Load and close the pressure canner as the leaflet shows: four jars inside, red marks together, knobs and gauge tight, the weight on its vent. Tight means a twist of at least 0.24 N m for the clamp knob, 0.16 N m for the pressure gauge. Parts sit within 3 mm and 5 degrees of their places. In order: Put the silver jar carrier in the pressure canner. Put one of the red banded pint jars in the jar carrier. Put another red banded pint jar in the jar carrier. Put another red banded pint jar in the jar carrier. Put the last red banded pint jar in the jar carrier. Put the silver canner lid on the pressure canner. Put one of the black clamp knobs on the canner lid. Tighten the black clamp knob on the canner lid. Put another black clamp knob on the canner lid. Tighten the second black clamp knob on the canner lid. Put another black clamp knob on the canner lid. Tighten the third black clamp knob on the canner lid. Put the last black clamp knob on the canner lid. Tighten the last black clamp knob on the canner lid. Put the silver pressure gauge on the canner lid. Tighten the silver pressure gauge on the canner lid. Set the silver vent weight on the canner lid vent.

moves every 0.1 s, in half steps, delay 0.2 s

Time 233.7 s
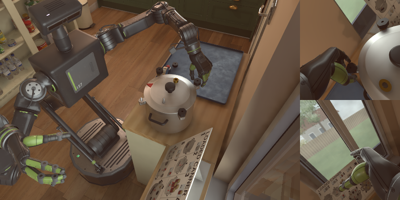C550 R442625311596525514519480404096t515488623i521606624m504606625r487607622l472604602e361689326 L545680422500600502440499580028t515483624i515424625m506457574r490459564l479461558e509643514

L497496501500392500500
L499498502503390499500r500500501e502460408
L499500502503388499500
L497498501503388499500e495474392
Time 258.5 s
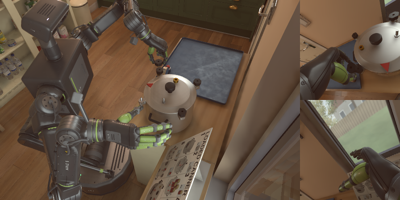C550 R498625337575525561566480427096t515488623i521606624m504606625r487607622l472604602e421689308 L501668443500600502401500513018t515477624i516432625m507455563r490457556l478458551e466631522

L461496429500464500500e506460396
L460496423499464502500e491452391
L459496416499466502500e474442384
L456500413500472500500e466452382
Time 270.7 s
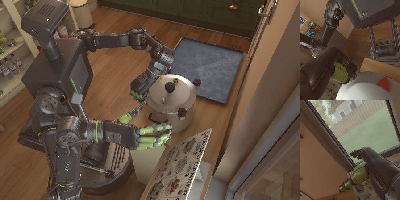C550 R498625336575525561566481427096t515488623i521606624m504606625r487607622l472604602e421689308 L481679402500600500592500538018t515476624i515432625m506455563r490458556l478458551e481655475

L498500499500494500500t500496499i501504499
L498500499500472500500t500501500i500499500r500501500
L497498501500446500500t500503500i500497500r500501500
L497498501500422500500t500504500i500495500
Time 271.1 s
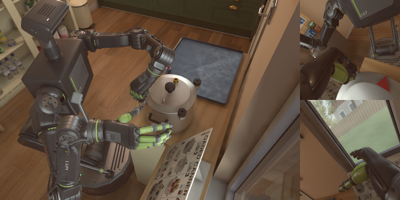C550 R498625337575525561566480427096t515488623i521606624m504606625r487607622l472604602e421689308 L481679401500600499592500540018t516476624i515431625m506455563r490457556l478458551e481654475

L497498501500406500500t500504500i499495500m500501505r500501504l500502504e500488580
L498496504499398502500m500500506r500501503l500501503
L498494504497398501500i500498500m500500506r500501507l501502506
L497494501498402499500m500500506e483444552
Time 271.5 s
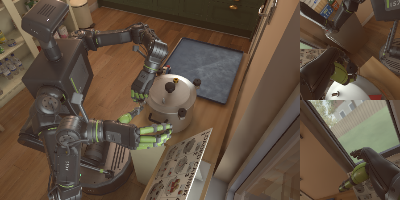C550 R498625337575525561566480427096t515488623i521606624m504606625r487607622l472604602e421689308 L481680401501600501559499581025t515481624i515426625m506455564r490459557l478459551e482654489

L498494499498406499500m500501505l500500503
L497494501497408501500r500500502l500500502
L497496501497408501500r500500502
L497496501499404502500m500500501r500500502
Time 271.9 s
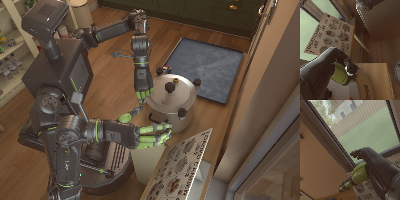C550 R498625337575525561566480427096t515488623i521606624m504606625r487607622l472604602e421689308 L481679401501600501489499599027t515482624i515424625m506456572r490460564l478461557e479644501

L497496501499400502500l501500501
L497498501500400500500e476434430
L497498501500398500500
L499498502500396500500
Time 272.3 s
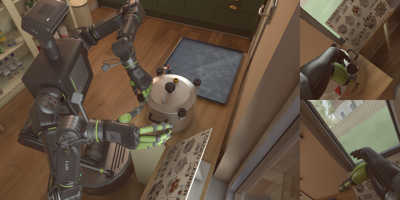C550 R498625337575525561566480427096t515488623i521606624m504606625r487607622l472604602e421689308 L481679401500600501427499568027t515482624i515424625m506456574r490460566l478461559e474630496

L498498504502396501500e469466401
L496498503502396501500
L496500503502398501500
L496500503502424501500
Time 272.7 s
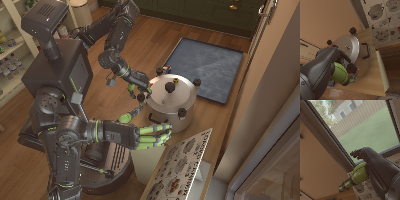C550 R498625337575525561566480427096t515488623i521606624m504606625r487607622l472604602e421689308 L481680401500600501400500508027t515482624i515424625m506456574r490460566l479461559e469620477

L496500503502464501500
hold
hold
Lt500499500
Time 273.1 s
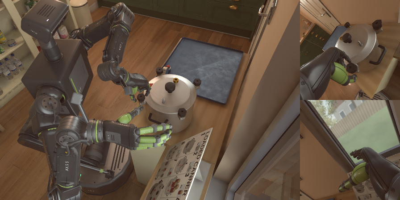C550 R498625336575525561566481427096t515488623i521606624m504606625r487607622l472604602e421689308 L481680401500600502415501448027t515482624i515424625m506456574r490460566l479461559e465619464

Lt500488500i500511500
L498500504
L498500504502502501500t500489500i500511500
L497502505502506501500t500499499i500503499e497494501
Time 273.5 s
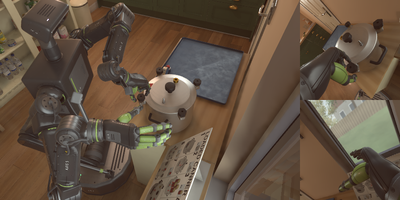C550 R498625337575525561566480427096t515488623i521606624m504606625r487607622l472604602e421689308 L481680402499600502415501447023t515480624i515426625m506456574r490460566l479461559e465620464

L497502505500528500500t501492497i501509497m500500497r500500498l500500498
L498502504499552502500t501485495i502516495r500500497
L498500504499576502500m500500497l501500497
L498500504497594501500t500484496i503516496m500500497r500500497
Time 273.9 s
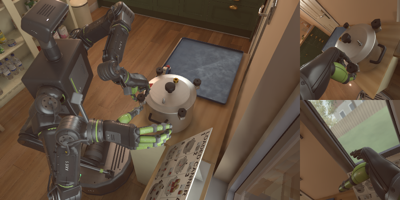C550 R498625336575525561566481427096t515488623i521606624m504606625r487607622l472604602e421689308 L481680402499600503411501455018t516476624i515429625m506456574r490460566l479461559e465619466

L499500502498600499500m500500497r500500497l501499498e525522589
L499500502500602500500m500500497l500500498
L499500502499602502500i502516496m500500497r500500497l500500498
L499500502499602502500
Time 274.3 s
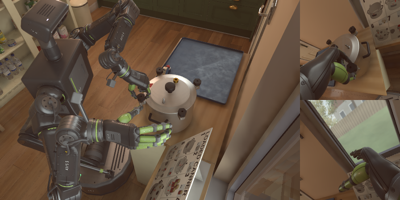C550 R498625337575525561566480427096t515488623i521606624m504606625r487607622l472604602e421689308 L481680402500600503402499519017t516475624i516430625m506456569r490460562l479460556e470622482

L499502502499598502500m500500497r500499497l500499498e519558561
L499502502499592502500
L499502502497572501500t500484496m500500497r500499498l500499498
L499502502497548501500
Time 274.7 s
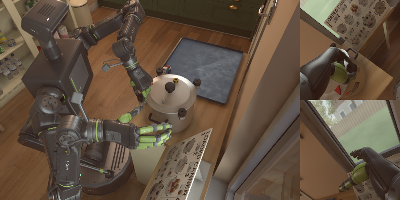C550 R498625337575525561566480427096t515488623i521606624m504606625r487607622l472604602e421689308 L481680402500600503441498581017t516475624i515431625m506456566r490460559l479460553e475633498

L499502502499534502500
L499502502502530501500m500499499r500499499l500499499
L499502502502530501500
L497502501502530501500
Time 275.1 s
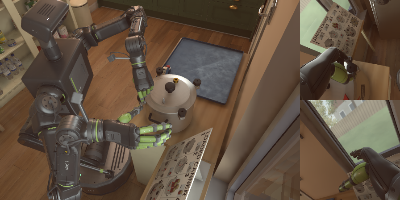C550 R498625337575525561566480427096t515488623i521606624m504606625r487607622l472604602e421689308 L481680402501600501479499598017t516475624i516431625m507456563r490459557l478459551e478642502

L496502503501540503500r499499499
L496504503501566503500
L496504503502590501500
L496504503502602501500
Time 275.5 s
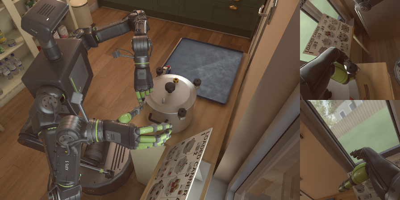C550 R498625337575525561566480427096t515488623i521606624m504606625r487607622l472604602e421689308 L481680402501600501505499600017t516475624i515431625m506455562r490458556l478458551e480647500

L496504503501602503500
L496504503501604503500
L495502502502592501500
L495502502504554502500
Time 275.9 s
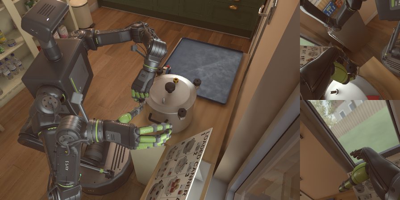C550 R498625337575525561566480427096t515488623i521606624m504606625r487607622l472604602e421689308 L481680401501600500568500573017t516475624i515431625m506455562r490457556l478458551e482655486

hold
L495502504502502501500
hold
Lt500489498i501510498
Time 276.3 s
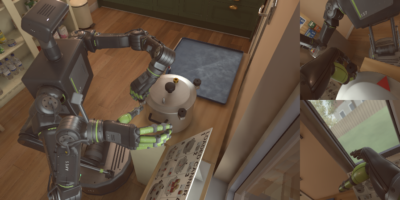C550 R498625337575525561566481427096t515488623i521606624m504606625r487607622l472604602e421689308 L481679401500600500592500538018t516476624i516431625m506455562r490457556l478458551e481656474

Lt500498500i500502500
L495500502500492500500t500502500i500499500e502494505
L497500501501468498500t501503500i501497500e502498533
L497498501501440498500t501503500i501496500
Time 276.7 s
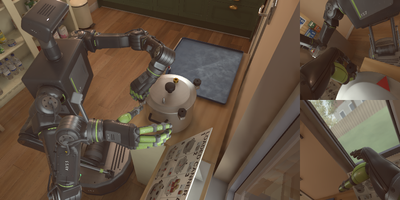C550 R498625337575525561566480427096t515488623i521606624m504606625r487607622l472604602e421689308 L481679401500600499592500538018t515476624i515431625m506455562r490457556l478458551e481656474

L496496503500414500500i500497500
L498496504499398502500e498486592
L498496504497392501500t500502500m500501504r500500503l500501503
L497494501498394499500i499499500m500501506r500501504e483444568
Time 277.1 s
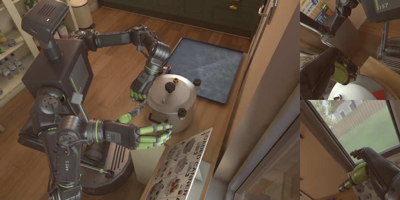C550 R498625337575525561566480427096t515488623i521606624m504606625r487607622l472604602e421689308 L481680401501600500569499572024t516480624i516427625m506455562r490457556l478458551e482656486

L497494501497400501500t499501500i499498500m500500506r500502507l501502506e478428549
L497494501497406501500m500500506l500501504
L497494501499408502500m500500506r500500504l500500503
L497496501499408502500r500500502l500500502
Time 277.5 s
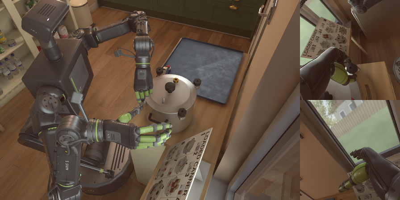C550 R498625337575525561566480427096t515488623i521606624m504606625r487607622l472604602e421689308 L481680401501600501499499600026t516482624i515426625m506456568r490459560l478460554e479645501

L497496501500406500500r500500502
L497496501500398500500e473426437
L497496501500390500500r500500502l501500501
L497498501500390500500
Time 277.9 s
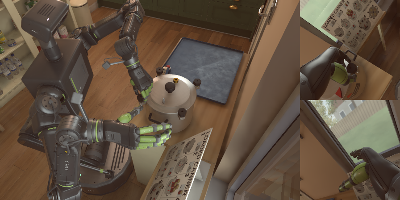C550 R498625337575525561566480427096t515488623i521606624m504606625r487607622l472604602e421689308 L481680402500600501435499576027t515482624i515424625m506456574r490459564l478460558e474630498

L497498501500388500500e469458394
L498500504502388501500l500501501e473480394
L496498503502406501500
L496500503502448501500
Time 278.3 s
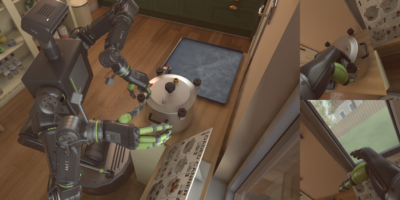C550 R498625337575525561566481427096t515488623i521606624m504606625r487607622l472604602e421689308 L481680401500600501400500505027t515482624i515424625m506456574r490459566l479460559e468618479

hold
hold
L496498503
Lt500491500i500509500
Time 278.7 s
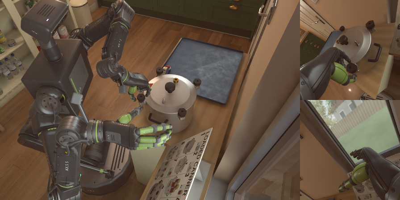C550 R498625336575525561566481427096t515488623i521606624m504606625r487607622l472604602e421689308 L481680402500600502408500461027t515482624i515424625m506456574r490459566l478461560e465618468

L497500501502500501500t500488500i500511500
L498500504t500489500i501511500
L497502505t500500499i501503499r500500499
L497502505500510500500t501494498i502509498m500500498r500500497l501499498
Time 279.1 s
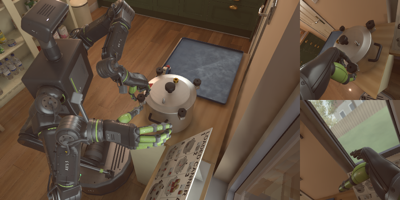C550 R498625337575525561566480427096t515488623i521606624m504606625r487607622l472604602e421689308 L481680402499600502408500462018t515475624i514428626m507456574r490459566l478461560e465618467

L497504505500536500500t501487496i502515496m500500497e517512527
L498502504499562502500t501485496i502515496m500500497r500500497l501499497
L498502504499588502500t500484496i502517496m500500497r500500497e534534575
L498502504499604502500m500500497l501500498
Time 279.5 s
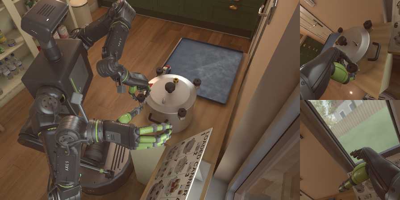C550 R498625336575525561566481427096t515488623i521606624m504606625r487607622l472604602e421689308 L481680402500600503404500473017t516475624i515430625m507456572r490459564l479460558e467619471

L498502504499610502500m500500497r500500497l500500498
L498502504500610500500m500500497l500500498
L498504504500606500500
L498504504499602502500m500500497r500499497l500499498
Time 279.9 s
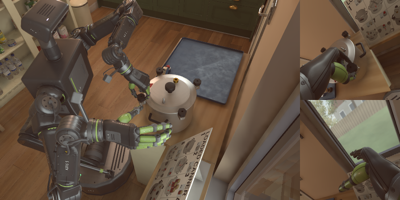C550 R498625337575525561566480427096t515488623i521606624m504606625r487607622l472604602e421689308 L481680402499600503410498543017t516475624i515430625m507456568r490459561l479460555e474627489

L498504504499598502500
L498504504499596502500m500500497r500499497l500499498e514558517
L498504504499578502500e510540503
L498504504499552502500
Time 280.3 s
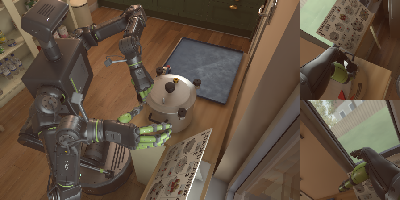C550 R498625337575525561566480427096t515488623i521606624m504606625r487607622l472604602e421689308 L481680402501600503464498593017t516475624i515430625m507456565r490459558l478459553e478641500

L498504504499536502500m500499499r500499499l500499499
L498504504499534502500
L496504503500534500500
L496504503502532501500
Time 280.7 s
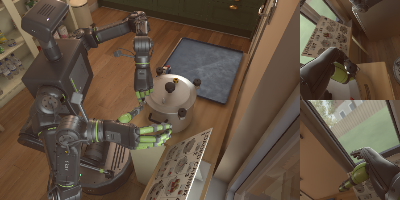C550 R498625337575525561566480427096t515488623i521606624m504606625r487607622l472604602e421689308 L481680402501600501508499600017t516475624i515430625m507456563r490458556l478459552e480648500

L496504503502536501500
L496506503502562501500e507518458
L496506503502592501500
L496504503501608503500
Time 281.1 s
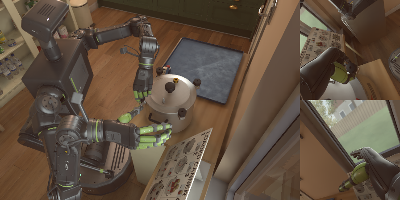C550 R498625337575525561566480427096t515488623i521606624m504606625r487607622l472604602e421689308 L481680402501600501532499595017t515475624i515430625m507455562r490458556l478458551e481652496

L496504503501608503500
L495504502499572502500
hold
L495504504502506501500
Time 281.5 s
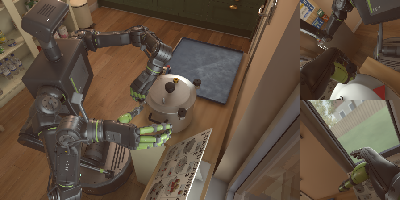C550 R498625337575525561566481427096t515488623i521606624m504606625r487607622l472604602e421689308 L481680402500600500587500549017t515475624i515431625m507455562r490458556l478458551e482655478

hold
hold
L496502503500500500500t501486497i502512497
L496502503498494499500t500495499i501504499
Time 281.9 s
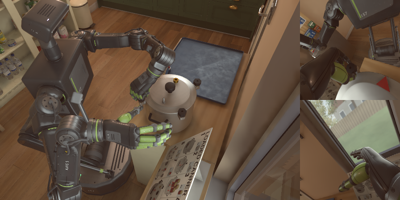C550 R498625337575525561566480427096t515488623i521606624m504606625r487607622l472604602e421689308 L481680402499600500592501538018t515476624i515432625m507455562r490458556l478458551e481655474

L497502501499472497500t500501500i500499500e503498531
L497500501501446498500t500503500i500497500
L499500502500418500500t501504500i500495500
L499498502498400499500t501504500i500494500m500501505r500502503l500500502e498488592
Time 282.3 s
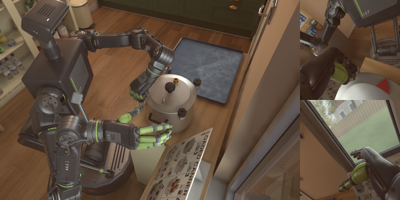C550 R498625337575525561566481427096t515488623i521606624m504606625r487607622l472604602e421689308 L481680401500600500589500546020t514478624i515431625m507455562r490458556l478458551e481655477

L498494504498394499500t501503500m500501506r500502506l501502505
L496492503497394501500t500501500m500500506r500502506l501503505e484450571
L497494501496400500500m500500506r500500503l501502505e478430554
L500494500496406498500m500500505r500500502l500500502
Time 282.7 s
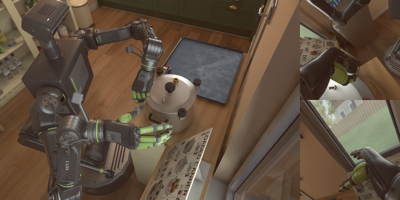C550 R498625337575525561566480427096t515488623i521606624m504606625r487607622l472604602e421689308 L481680401501600501539498592027t515482624i515425625m507456566r490459559l478459553e481652494

L499494502497408501500m499501504r500500502l500500502
L497496501497408501500r500500502l500500502e474426486
L497498501499406502500m500500501r500500502
L497496501499400502500r500500502
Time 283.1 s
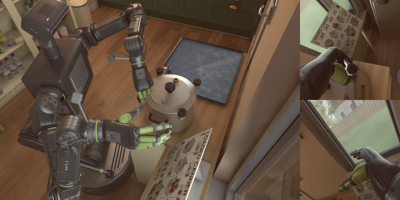C550 R498625337575525561566480427096t515488623i521606624m504606625r487607622l472604602e421689308 L481680401501600501476499597027t515482624i515424625m507456572r490460563l478460557e476637502

L497496501500392500500e470432418
L497496501500388500500
L497498501500388500500e466454395
L496500503502388501500e478488393
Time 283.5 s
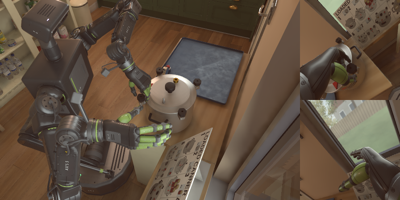C550 R498625337575525561566480427096t515488623i521606624m504606625r487607622l472604602e421689308 L481680402500600501412499548027t515482624i515424625m506456574r490460566l478461559e470622490

L498500504502398501500e497520405
L496500503502438501500
hold
hold
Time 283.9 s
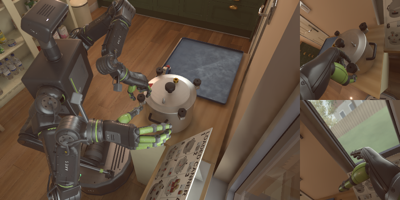C550 R498625336575525561566481427096t515488623i521606624m504606625r487607622l472604602e421689308 L481680402500600501405500470027t515482624i515424625m506456574r490460566l478461559e466618470

hold
L496500503502500501500t500493500i500506500
L498502504t500488500i500511500
Lt500489500i500511500
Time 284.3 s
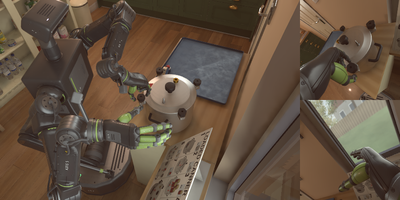C550 R498625337575525561566480427096t515488623i521606624m504606625r487607622l472604602e421689308 L481680402500600502408501461027t515482624i515424625m506456574r490460566l478461559e466619468

L498502504499506502500t500501500i500501500
L498502504499528502500t501496498i501506498m500500499r500500499l501500499
L498502504500554500500t501489497i502512497m500500497r500500497l501500497
L498500504500580500500t501485496i502515496
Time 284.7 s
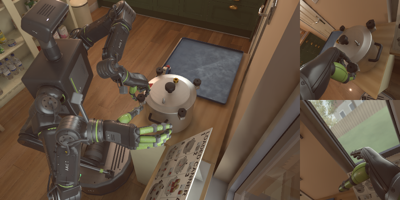C550 R498625337575525561566480427096t515488623i521606624m504606625r487607622l472604602e421689308 L481680402499600503407500463018t515476625i514429626m507456574r490460566l478461559e466619468

L498498504499600502500t501484496i503517496m500500497r500500497
L498500504499608502500m500500497r500500497l500500498
L499500502497610501500t500485496m500500497l500500498e524550590
L497500501497604501500m500500497r500500497l500500498
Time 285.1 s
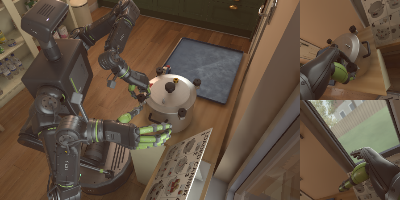C550 R498625337575525561566480427096t515488623i521606624m504606625r487607622l472604602e421689308 L481681402499600503402499518016t516474624i515430625m507456571r490460563l479460557e471623482

L496500503500600500500m500500497r500500497l500499498
L498502504500596500500
L498502504499592502500t502485496m500500497r500499498l500499498
L496502503499594502500
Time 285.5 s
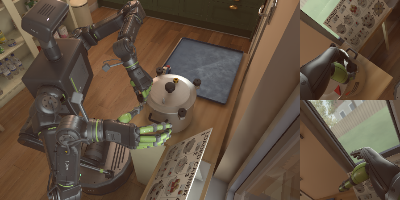C550 R498625337575525561566480427096t515488623i521606624m504606625r487607622l472604602e421689308 L481681402500600502443498582016t514474624i516430625m507456567r490460559l479460554e476635499

L496502503499596502500
L496504503502592501500m500499498r499499499l500499499
L495504502502572501500
L495502502502552501500
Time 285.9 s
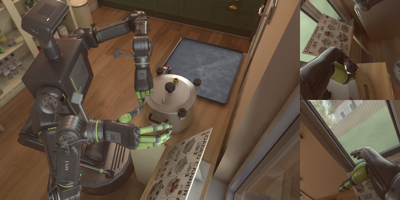C550 R498625337575525561566480427096t515488623i521606624m504606625r487607622l472604602e421689308 L481680402500600501510499600016t515475624i516430625m507456564r491459557l478459552e480649500

L494502503502540501500t502484496r500498499l500500499
L494502503502538501500
L495502504502538501500
L494502503502544501500
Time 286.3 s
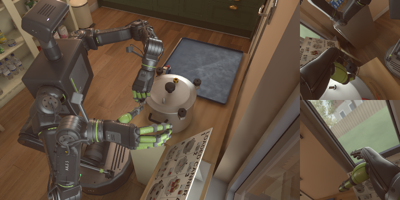C550 R498625337575525561566480427096t515488623i521606624m504606625r487607622l472604602e421689308 L481680401501600500550500586017t515475624i516431625m507455562r490458556l478458551e482655492

L494502503502568501500
L494502503502588501500e494488410
L494502503502564501500
L494502503503524499500
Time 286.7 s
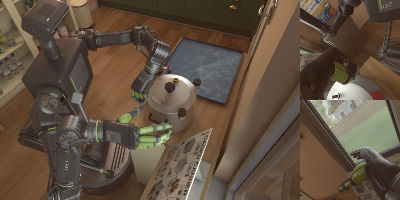C550 R498625337575525561566480427096t515488623i521606624m504606625r487607622l472604602e421689308 L481680401500600499578501562017t514475624i516431625m507455562r490457556l478458551e482657482

Lt502483496i501514496
hold
L495500504t502487497i501510497
Lt501496499i501503499
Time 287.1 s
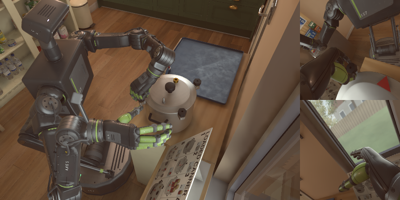C550 R498625337575525561566480427096t515488623i521606624m504606625r487607622l472604602e421689308 L481680401500600499592501538018t515476624i516432625m507455562r490457556l478458551e481655475

L496498503503496499500t500501500i501499500
L496498503503472499500t500503500i501497500
L498498504501446498500t500504500i500495500e505498553
L498498504500418500500t501503500
L498496504500400500500e498482588
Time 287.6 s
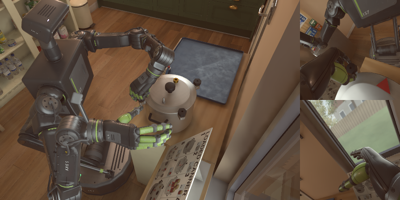C550 R498625337575525561566480427096t515488623i521606624m504606625r487607622l472604602e421689308 L481680401500600500591500541020t514478624i516431625m507455562r490457556l478458551e481655477

L498496504498392499500m500501505r500502504l501501504
L497494501498394499500i500499500m500501506r500501503l500501503e484450571
L498494499497400501500i500498501m500500506r500502507l501502506e477428551
L500494500498406499500m500500506r500500504l500500503
